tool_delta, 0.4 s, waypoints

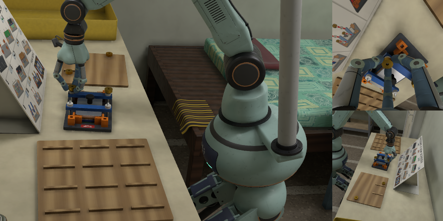R -210 767 1531, -1 100 0, 96 1 29, 21, tips 0 -18 146, 16 9 146, -16 10 147. Base. Camera 837, 5 47 88, 99 -11 0

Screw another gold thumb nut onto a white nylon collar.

R499500500500500393512t500494500i506503500m496503500 B500500500
